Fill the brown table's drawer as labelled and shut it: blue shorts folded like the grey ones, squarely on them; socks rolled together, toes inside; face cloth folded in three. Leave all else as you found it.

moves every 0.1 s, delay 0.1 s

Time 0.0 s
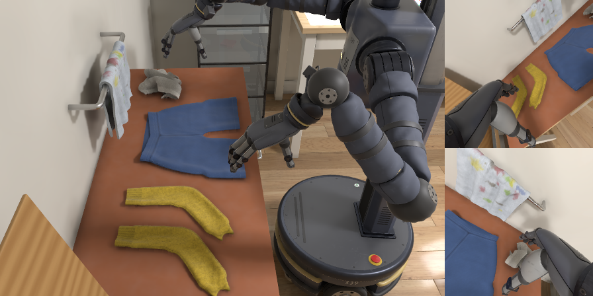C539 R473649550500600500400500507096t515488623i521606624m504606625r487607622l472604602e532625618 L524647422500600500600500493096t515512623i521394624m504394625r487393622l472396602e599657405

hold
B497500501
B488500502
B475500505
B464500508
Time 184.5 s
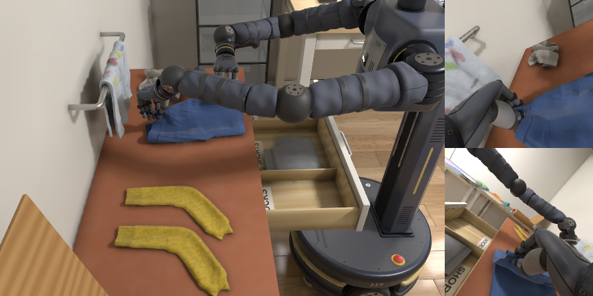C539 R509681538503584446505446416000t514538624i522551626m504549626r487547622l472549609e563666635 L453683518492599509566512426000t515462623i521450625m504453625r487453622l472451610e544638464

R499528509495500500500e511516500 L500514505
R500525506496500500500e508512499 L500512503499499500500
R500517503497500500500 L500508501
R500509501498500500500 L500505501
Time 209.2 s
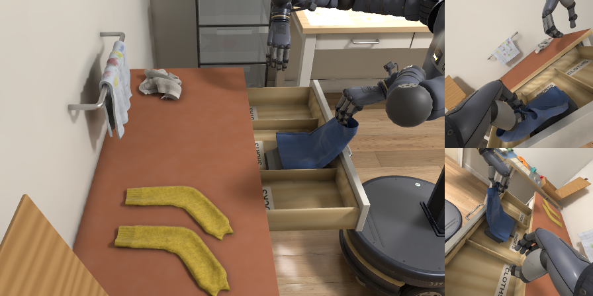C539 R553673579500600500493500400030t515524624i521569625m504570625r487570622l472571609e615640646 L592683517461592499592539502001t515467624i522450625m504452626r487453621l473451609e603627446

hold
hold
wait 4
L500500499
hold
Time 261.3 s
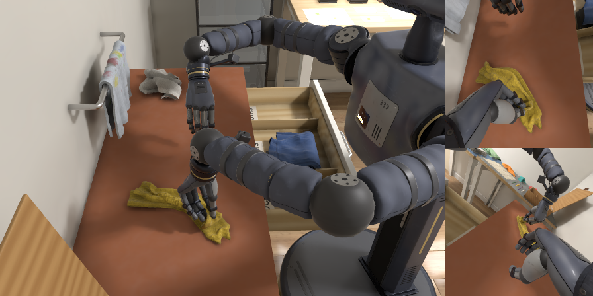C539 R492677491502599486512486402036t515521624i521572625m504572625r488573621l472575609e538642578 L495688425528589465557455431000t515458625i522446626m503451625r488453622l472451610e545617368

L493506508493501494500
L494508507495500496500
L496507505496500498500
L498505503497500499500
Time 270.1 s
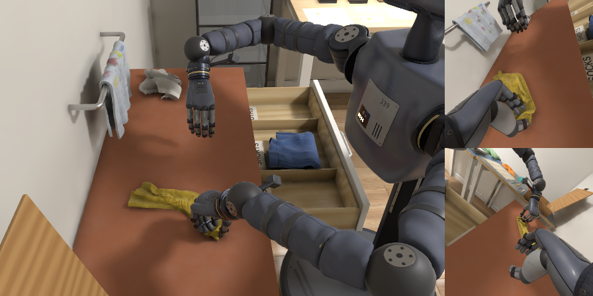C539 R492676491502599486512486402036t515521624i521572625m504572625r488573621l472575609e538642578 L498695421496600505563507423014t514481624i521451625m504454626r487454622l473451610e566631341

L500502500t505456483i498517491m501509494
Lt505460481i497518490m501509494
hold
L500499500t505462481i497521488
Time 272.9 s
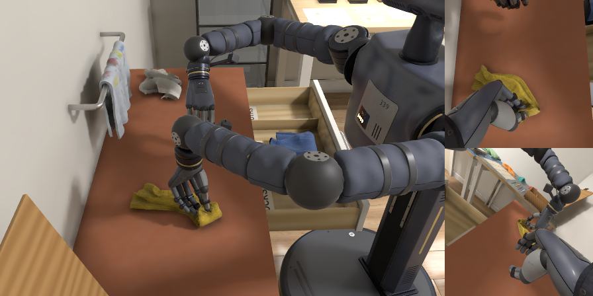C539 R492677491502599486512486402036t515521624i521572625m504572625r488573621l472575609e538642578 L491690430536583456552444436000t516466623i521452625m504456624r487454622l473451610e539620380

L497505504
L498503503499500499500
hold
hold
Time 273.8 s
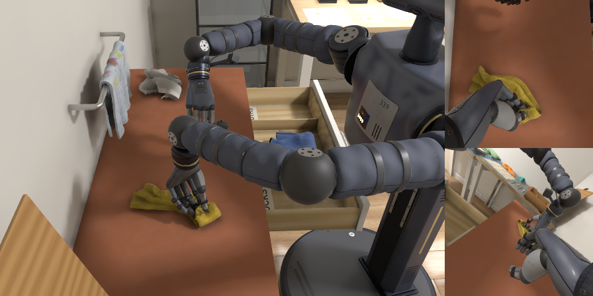C539 R492677491502599486512486402036t515521624i521572625m504572625r488573621l472575609e538642578 L490691431535582455552443436000t516464623i522449626m505452624r487449622l472448609e539621381

L499498502505500503500t499513501i499481500m500481500r501490499l500488500
L499499503505500504500t499511501i499487499m500490500r501492499l501492500
L499499503505500504500t499504500i500496499m500497500
L499499502505500504500
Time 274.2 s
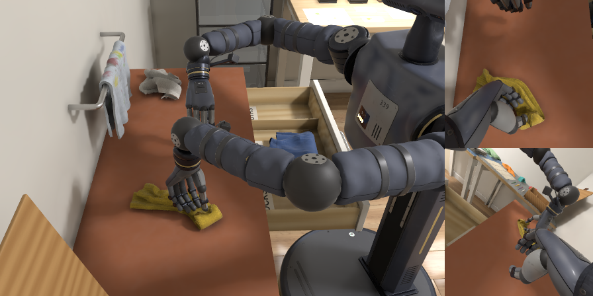C539 R492677491502599486512486402036t515521624i521572625m504572625r488573621l472575609e538642578 L489691432531586461554450433027t515474624i521432626m504432625r488436621l472433610e540621378

L499499501503500503500
L499500500502500502500i500501500
L500500501
hold
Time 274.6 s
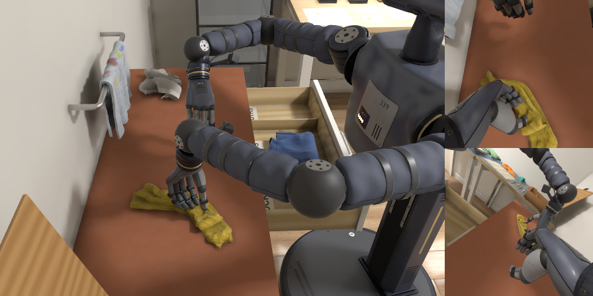C539 R492677491502599486512486402036t515521624i521572625m504572625r488573621l472575609e538642578 L488691433527590465557456430027t515474624i521432625m504432625r488432621l472430610e541621375

hold
L499499501502500501500t500505500i500494500m500494500r500494500l500494499
L497499503504500503500t500506500i500493500m500493500r500493500l500493499
L496499505508499506500e503500491
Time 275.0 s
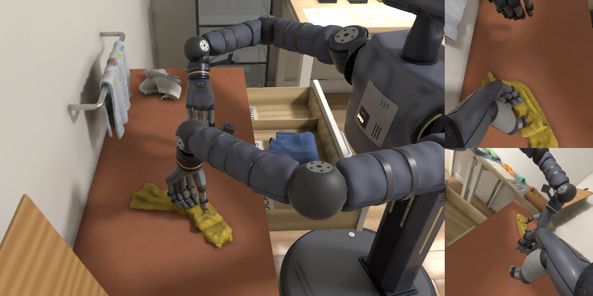C539 R492677491502599486512486402036t515521624i521572625m504572625r488573621l472575609e538642578 L487691434525591468557459429035t514478624i521428625m504428625r488428621l472426609e541622374

L495498506511499508500
L497496503513500509500
L499494501513500510500
L500490499513500511500
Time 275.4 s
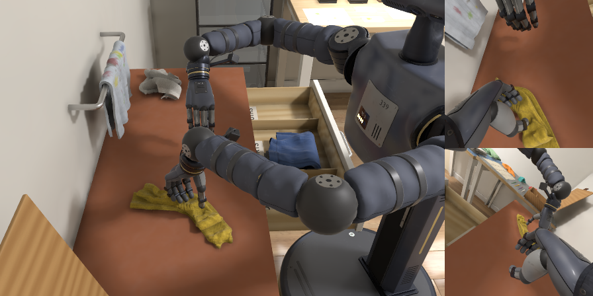C539 R492677491502599486512485402036t515521624i521572625m504572625r488573621l472575609e538642578 L486690436514597483561478424040t514480624i521426625m504425625r488425621l472423609e544623368

L502486498513500510500
L505487495512500509500
L507489491511500508500
L510492486510500507500
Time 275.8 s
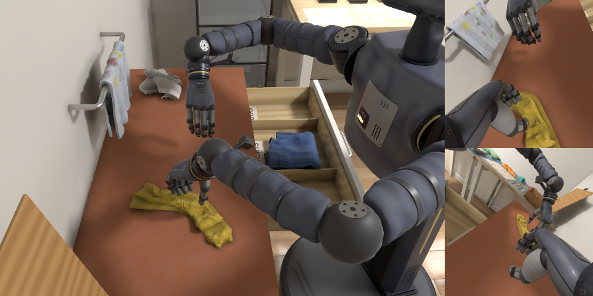C539 R492677491502599486512485402036t515521624i521572625m504572625r488573621l472575609e538642578 L486685435499600501563501422040t514480624i521426625m504425625r488425621l472423609e551625357

L513494483509500507500e524506472
L512496486507500505500e521504477
L508497490504500503500e514502486
L504500495
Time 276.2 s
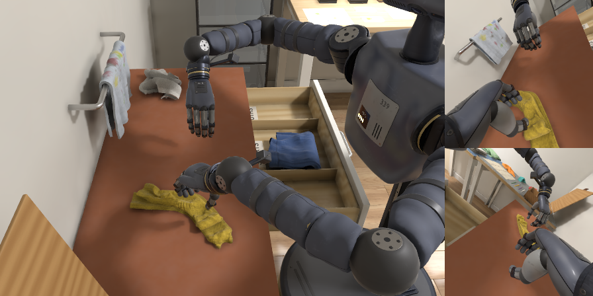C539 R492676491502599486512486402036t515521624i521572625m504572625r488573621l472575609e538642578 L491682429490599513562516424040t514480624i521426625m504425625r488425621l472423609e561627345

L501500499
hold
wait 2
Rt515505501i501511501m500505502r500501501
Rt540526493i502533497m500522503r499513502l499504500
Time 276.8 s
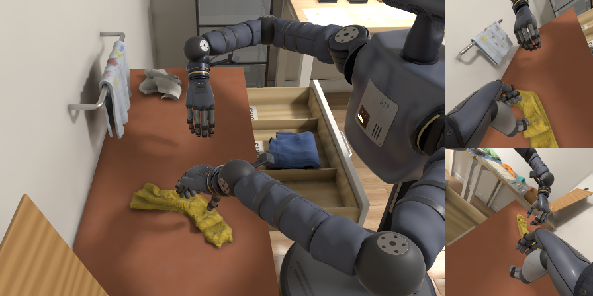C539 R492677491502599486512486402036t515521624i521572625m504572625r488573621l472575609e538642578 L491682429490599513562517424040t514480624i521426625m504425625r488425621l472423609e562628344

Rt552547477i504556484m500556495r497538499l495517497
Rt538562461i504554476m501570479r496556487l491529491
Rt503563454i503536478m501555475r496556476l490536483
Ri502517485r497535478l493528483
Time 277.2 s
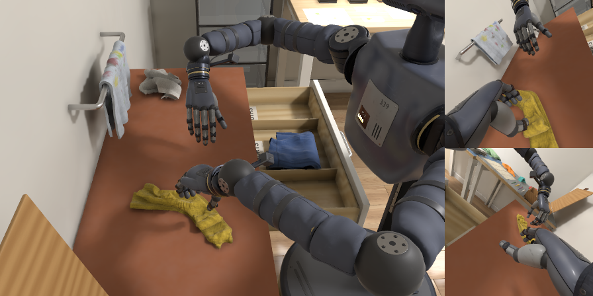C539 R492677491502599486512486402047t569562606i525624614m504624623r485608621l468591606e538642578 L491682429490599513562517424040t514480624i521426625m504425625r488425621l472423609e562628344

Rt487519487i501508492m500510490
Rt492504499i501505495r499505494l499508493
R500500499t497501500l499505494 Lt501499500i500502500m500502500r500502500l500502500
R501501496500503500500l499504496 L502500498t501493500
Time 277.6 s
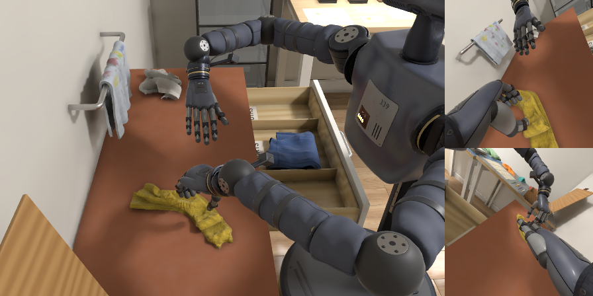C539 R492677491502599486512486402031t558602575i527643597m504653602r482644599l461620588e538642578 L491682429490599513562517424040t514480624i521426625m504425625r488425621l472423609e562628344

R503502492501506499500t495503498 L503500496t500499500
R506503486501510499500t496502500 L505501492499500499500t501492499i500503500m500502500
R509504479502514500500t499500500 L508501489t500502500i500501500m500501500
R512506476502517500500t502499500 L509501489498500499500
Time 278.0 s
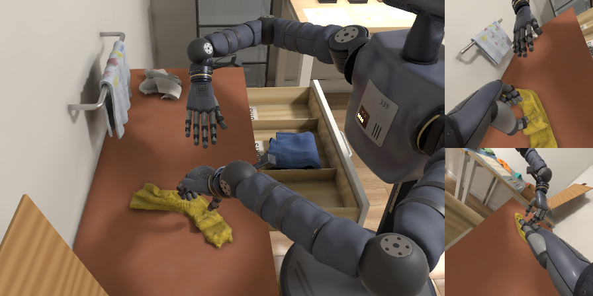C539 R493677487501599487503486401028t553605574i527644597m504653602r482645597l460623585e538642578 L493682427490599513562516424034t515476624i521428625m504427625r488427621l472425609e564628343

R513506475501517500500t502499500 L509501489498500499500i500499500
R514506476501517500500 L508502489498500499500
R515507476501518500500 L507502490498500498500
R517507475501518500500 L506502490498500498500
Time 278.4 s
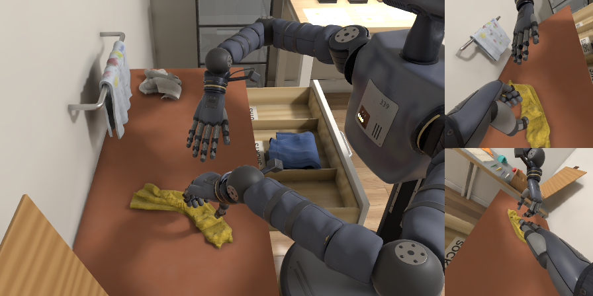C539 R499681476498599490475490404029t555604574i527644597m504653602r482645597l460623585e536643576 L497683422492599510563513423035t515478624i521428625m504428625r488427621l472425609e568627339

R518507476501518500500 L506503491
R518508477501518500500 L506503492498500499500
R519508477501517499500 L505503493
R520508477501516499500 L504503494499501499500
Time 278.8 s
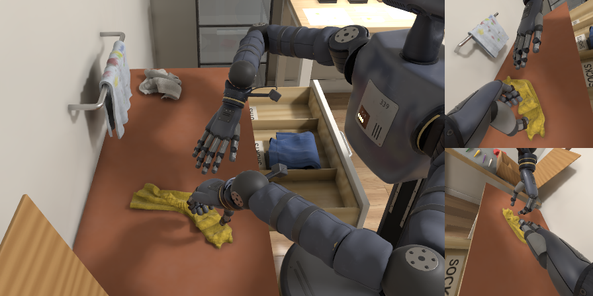C539 R506684467496600492453491412029t555604574i527644597m504653602r482645597l460623585e532647571 L499684418494600507563510423035t515478624i521428625m504428625r488427621l472425609e570627338

R522509477501516500500 L504505494
R524509478500516500500e482520464 L504505494499500499500
R525509478500516500500 L504505494
R527509478501516500500 L504505495499500499500
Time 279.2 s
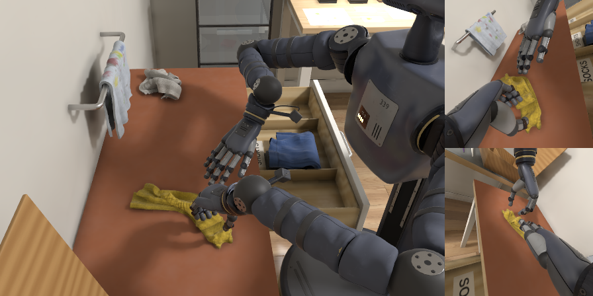C539 R517688456495600494431492428029t555604574i527644597m504653602r482645597l460623585e522658553 L501686415495600506563508422035t515478624i521428625m504428625r488427621l472425609e573628336

R528509479501515500500 L503507495e502498498
R529509480501515500500 L502507496e501498499
R528509481501514500500 L502505497499500500500e502501499
R521507486500510500500 L502504498
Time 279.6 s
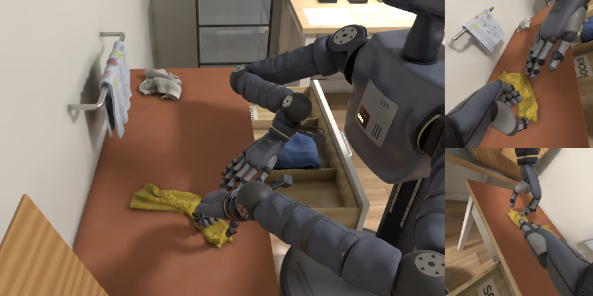C539 R530692447494600496416493446030t555604574i527644597m504653602r482645597l460623585e519670530 L502689413496600505563507422035t515478624i521428625m504428625r488427621l472425609e574628335

R513504492500506500500 L501503499
R506502497501503500500
R502501499
hold
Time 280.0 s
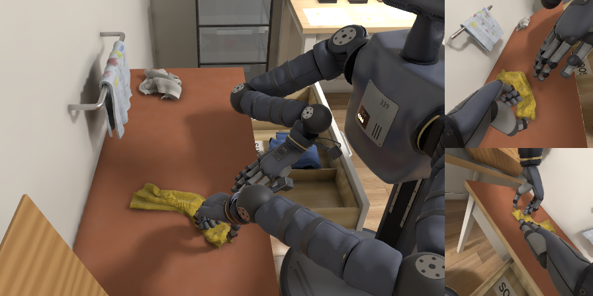C539 R535694444494600497412493453030t555604574i527644597m504653602r482645597l460623585e520673523 L503690413496600504563506422035t515478624i521428625m504428625r488427621l472425609e574628335

hold
L500504500500499499500
L500509500
L500511500
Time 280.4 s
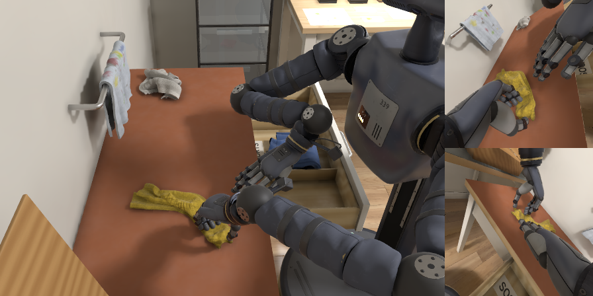C539 R535694444494600497412493453030t555604574i527644597m504653602r482645597l460623585e520673523 L503691413497600504563505423035t515478624i521428625m504428625r488427621l472425609e574629335

L500509500
L500505500
L500502501
hold
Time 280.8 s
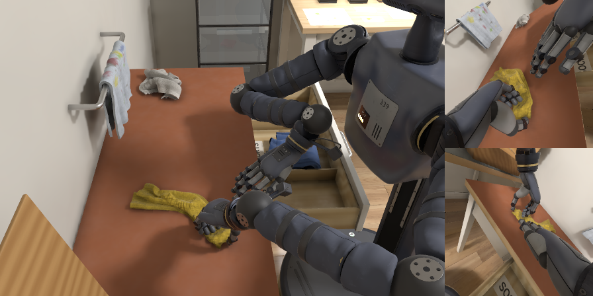C539 R535694444494600497412493453030t555604574i527644597m504653602r482645597l460623585e520673523 L503694413497600504563505423035t515478624i521428625m504428625r488427621l472425609e573631336

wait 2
L500500500
L500501500
hold
L500501500
hold
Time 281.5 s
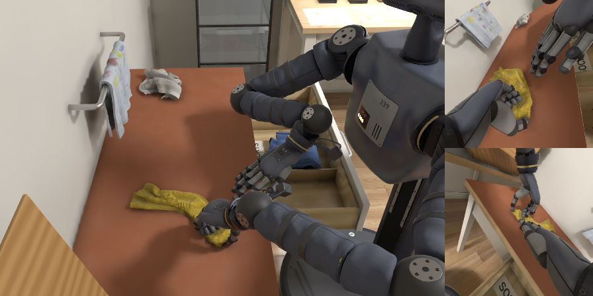C539 R535694444494600497412493453030t555604574i527644597m504653602r482645597l460623585e520673523 L503695413497600504563505423035t515478624i521428625m504428625r488427621l472425609e573631336

L500501500
L500501500
hold
hold
